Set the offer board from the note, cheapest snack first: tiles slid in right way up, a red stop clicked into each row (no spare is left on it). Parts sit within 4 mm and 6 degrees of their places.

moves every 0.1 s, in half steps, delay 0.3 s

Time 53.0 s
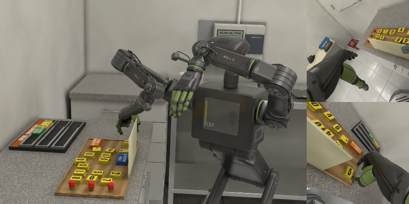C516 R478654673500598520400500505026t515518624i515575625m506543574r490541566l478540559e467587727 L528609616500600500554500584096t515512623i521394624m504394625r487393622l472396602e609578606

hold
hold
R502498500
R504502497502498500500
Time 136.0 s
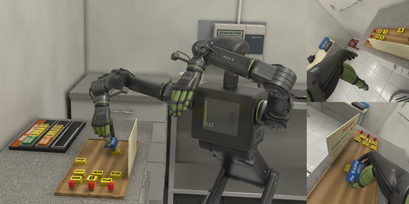C516 R460654654525597500493501400053t515500625i515593626m507543565r491541557l479540552e462614752 L528608616500600500554500584096t515512623i521394624m504394625r487393622l472396602e609579606

R439498606m500501499r500502499l500501500
R437498606501500496500
R437498606501500496500
R437498606501500496500
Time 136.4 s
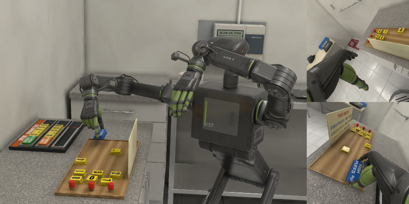C516 R446653677528596499492501400054t515500625i515594626m507544563r490542557l478541551e467625765 L528609616500600500554500584096t515512623i521394624m504394625r487393622l472396602e609579606

R437496606
R437496604502500498500
R440500600501500496500
R445502593
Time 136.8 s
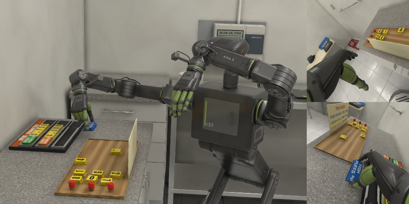C516 R432653701532595499492501400054t515500625i515594626m507545563r490543556l478542551e470630771 L528609616500600500554500584096t515512623i521394624m504394625r487393622l472396602e609579606

R456506573502500498500
R468506550
R482506527
R495506509
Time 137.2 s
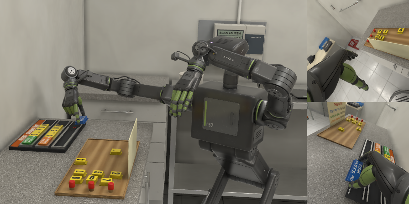C516 R420654720534594498492501400054t515500625i515594626m507545563r490543556l478542551e469628769 L528609616500600500554500584096t515512623i521394624m504394625r487393622l472396602e610579606

R500504502
R502502500
R504500499502500500500t502517500
hold
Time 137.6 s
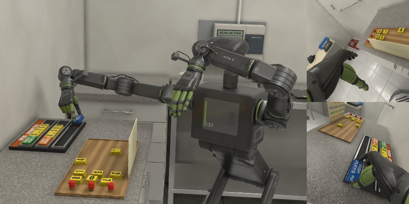C516 R414656730535594498492501400054t515500625i515594626m507545563r490543556l478542551e467625766 L528609616500600500554500584096t515512623i521394624m504394625r487393622l472396602e610579606

R502498500
hold
hold
hold
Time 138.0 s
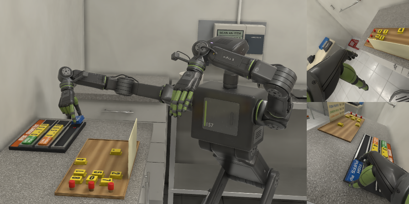C516 R414657730535593499492502400054t516500625i515594626m507545563r490543556l478542551e467625766 L528609616500600500554500584096t515512623i521394624m504394625r487393622l472396602e610579606

R502504498
R499512496498500500500
R499510496
R501506496
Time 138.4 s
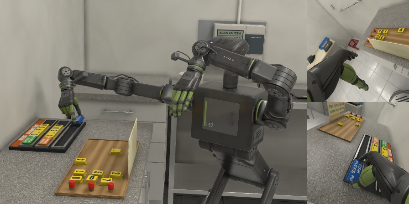C516 R413657730535593499492503400054t516500625i515594626m507545563r490543556l478542551e467625766 L528609616500600500554500584096t515512623i521394624m504394625r487393622l472396602e610579606

R499502496
R497498494500500502500
R502500489501500516500t499517501
R508502488503500528500
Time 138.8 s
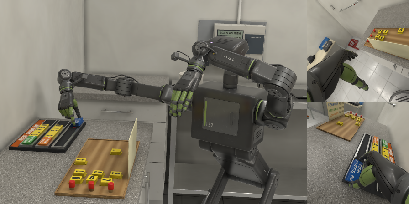C516 R413660730536593499492502400054t516500625i515594626m507545563r490543556l478542551e467625766 L528609616500600500554500584096t515512623i521394624m504394625r487393622l472396602e610579606

R508500488501502520500
R506498487t499514501i500488501
R504498489t501504500i500496500
R503498493t501499500i500501500
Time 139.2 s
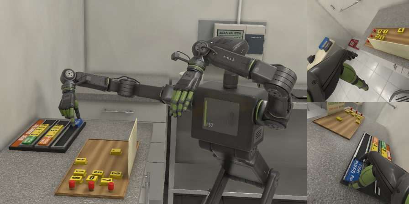C516 R413660728525597500492502400054t516500625i515593626m507545563r490543556l478542551e470628770 L528609616500600500554500584096t515512623i521394624m504394625r487393622l472396602e610579606

Rt501497500i500503500
hold
hold
Rt499498500m500499504r500498503l501498502
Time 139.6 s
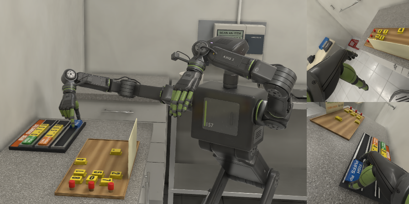C516 R413661726523597500491502400057t516498624i515595626m507545563r490543556l478542551e470629771 L528609616500600500554500584096t515512623i521394624m504394625r487393622l472396602e610579606

R502496500i500501500m500498507r500497504l501498503
R502490500i500502500m500498507r500498507l500498506e500494498 L502492500e496492503
R502480500m500500506e500482498 L502480500e496482503
R504468499m500500505r500499503e500470500 L502468500e496470501
R504458499r500500502l501500502e500460498 L504460499e496460501
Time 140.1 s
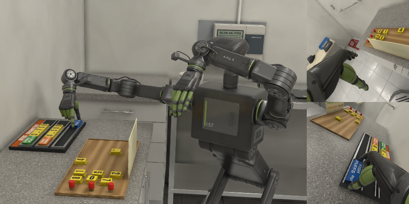C516 R413660726523597500491502400061t516495625i515598626m507543568r490541559l479540554e470629771 L528608616500600500554500584096t515512623i521394624m504394625r487393622l472396602e610579606

R502448500r500500502e498454498 L504450499e496454503
R502446500r500500502l501500502e497454496 L502448500e497454505
R502452500l500500501e498458498 L502454500e495456505
R502458500r500500501e500460498 L502460500e496460503
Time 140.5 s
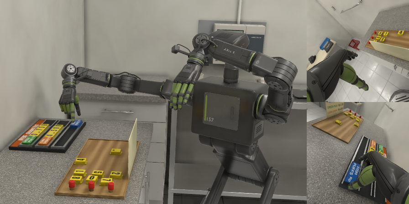C516 R413654726523597499491502400061t515495625i515599626m507543573r490540564l478539558e470623771 L528602616500600500554500584096t515512623i521394624m504394625r487393622l472396602e610573606

R504458499e500460498 L504458499e496460501
R504456499e500458500 L504458501e496458501
R502456500e500456500 L504458499e496458501
R502458500e500458498 L502458500e496458503
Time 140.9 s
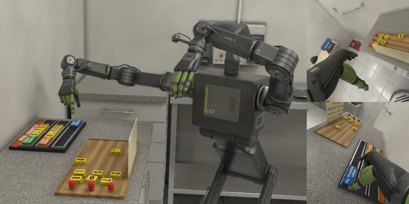C516 R413644726523597500491502400061t515495625i515599626m507543574r490540566l479539559e470614771 L528592616500600500554500584096t515512623i521394624m504394625r487393622l472396602e609563607

R504458499e500460498 L502458500e496458503
R504456499e500460500 L502458502e496458503
R502458502e500460500 L504460501e496460501
R502458502e500458498 L504460501e496460501
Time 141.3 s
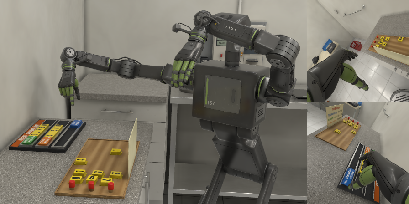C516 R413633726523597500491502400061t515495625i515599626m507543574r490540566l479539559e470605771 L528581616500600500554500584096t515512623i521394624m504394625r487393622l472396602e610554607

R504456499e500458498 L504458499e496458501
R504460499e500458500 L504460499e496458501
R504468501e502460502 L504470499e498462498
R504482501e500476502 L504484501e496478499
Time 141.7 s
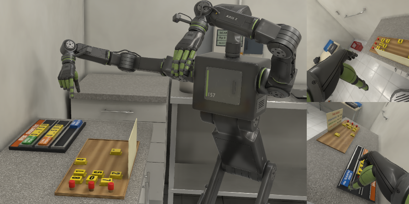C516 R413624726523597500491502400061t515495625i515599626m507543574r490540566l479539559e470596771 L528572616500600500554500584096t515512623i521394624m504394625r487393622l472396602e609545607

hold
hold
hold
hold
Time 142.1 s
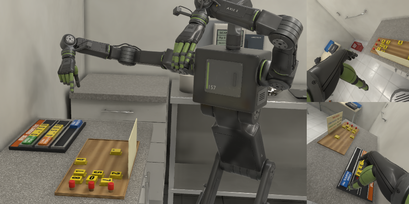C516 R413619725523597500491502400061t515495625i515599626m507543574r490540566l479539559e470588771 L528568616500600500554500584096t515512623i521394624m504394625r487393622l472396602e610537606

hold
B502501500
B509505500
B520512500
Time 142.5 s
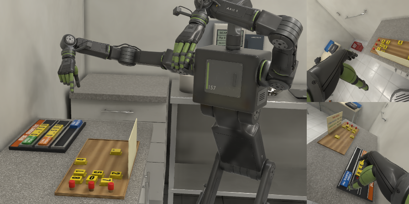C516 R413619726523597500491502400061t515495625i515599626m507543574r490540566l479539559e470588771 L528567616500600500554500584096t515512623i521394624m504394625r487393622l472396602e610538606

B531518500
B540523499
B547528499
L499500494 B551530500
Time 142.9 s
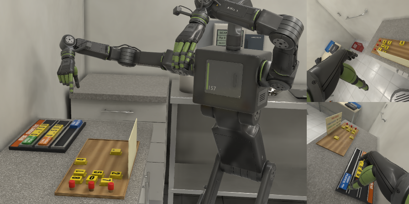C516 R413619721523597499491501400061t515495625i515599626m507543574r490540566l479539559e470588767 L528567612500600499554501584096t515512623i521394624m504394625r487393622l472396602e610538601

B553531500
B552530499
B549529499
B544525500
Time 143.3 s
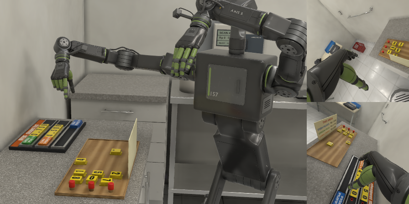C516 R412619694522597500491502400061t515495625i515599626m507543574r490540566l479539559e469588744 L526568584500600500554500584096t515512623i521394624m504394625r487393622l472396602e609538578

B536521500
B527516500
B516510500
B506503500
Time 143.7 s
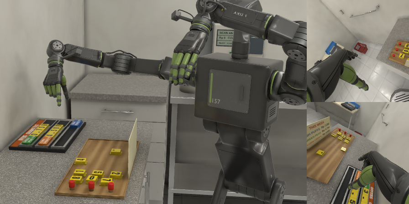C516 R410619670523597500491502400061t515495625i515599626m507543574r490540566l479539559e468588719 L524568560500600500554500584096t515512623i521394624m504394625r487393622l472396602e606537553

hold
hold
hold
hold
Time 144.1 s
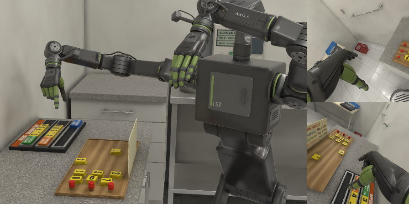C516 R410619663523597500491502400061t515495625i515599626m507543574r490540566l479539559e468589709 L524567553500600500554500584096t515512623i521394624m504394625r487393622l472396602e606537544

R505496491500498502500
R504496497
R502496502500500500500
hold
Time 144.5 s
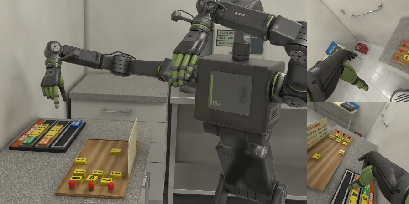C516 R410619664523597499491502400061t515495625i515599626m507543574r490540566l479539559e467588710 L524567554500600500554500584096t515512623i521394624m504394625r487393622l472396602e606538544

R503498504
R504498499t500506500i500496500
R509498492500496500500t500511500i500491500
R513502483500492500500t500511499i500491499
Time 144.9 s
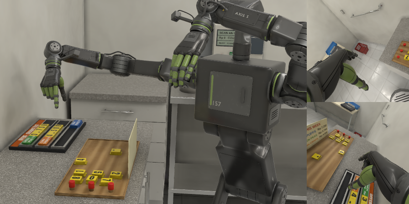C516 R410619664522597499491501400061t515495625i515599626m507543574r490540566l479539559e467588709 L524567554500600500554500584096t515512623i521394624m504394625r487393622l472396602e606538544

R526510465500480500500t499510499i500492499
R539518444500468500500t499511500i500490500
R550526426500460502500t500510500i500488500
R560532412500452502500t500503500i500496500
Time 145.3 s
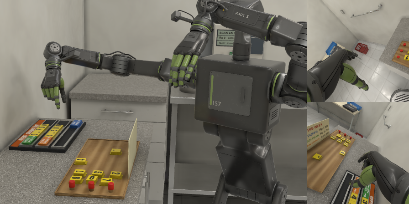C516 R411620661523597501496501400045t516506624i515589626m507543574r490540566l479539559e467588709 L524567554500600500554500584096t515512623i521394624m504394625r487393622l472396602e606538544

R565532406498448500500t501509499i501492499m500500498r500500498l500500498
R566532403498446498500t500502500i500497500m500500501r499500500l501500500
R567534405500446500500t500500501m500500501r500500501l500500501
R565534406500448500500t500506499i500492499m500500499r500500499l501500500e473474426
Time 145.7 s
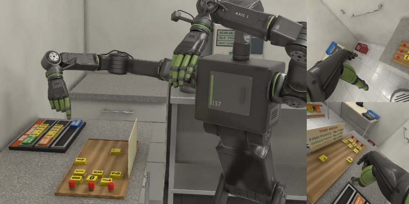C516 R421626647521597507524502403030t515515624i515578625m507543574r490540566l479539559e464585705 L524567554500600500554500584096t515512623i521394624m504394625r487393622l472396602e606538544

R565534406498448500500t500499500i500501500m500501500r500500501l500500501
R565532406498448500500t500499500i500502500
R567534407500448500500r500500501
R565532406498448500500e489494388
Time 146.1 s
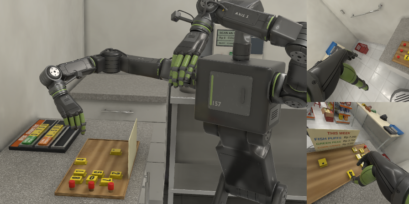C516 R435635626517597516561502421025t515519624i515573625m507543574r490540566l479539559e458580691 L524567554500600500554500584096t515512623i521394624m504394625r487393622l472396602e606538544

R565532406498448500500e498498381
R565534407500448500500e507512375
R564536412500450500500e517518375
R557538419498454500500e526520380
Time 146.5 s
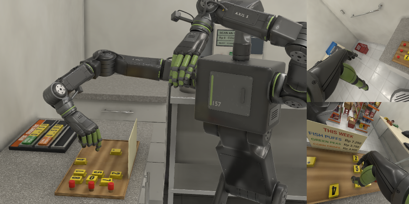C516 R449643605510597521588501452027t515518624i515575625m507544574r490540566l479539560e454578668 L524567554500600500554500584096t515512623i521394624m504394625r487393622l472396602e606538544

R546534437498464500500
R532530460500476500500
R517522481500486500500
R507514493
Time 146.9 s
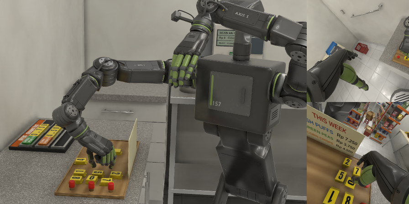C516 R463653584502597523600500492027t515518624i515575625m507544574r490540566l479539560e457581640 L524567554500600500554500584096t515512623i521394624m504394625r487393622l472396602e606537544

R504506499
R502504502
hold
hold
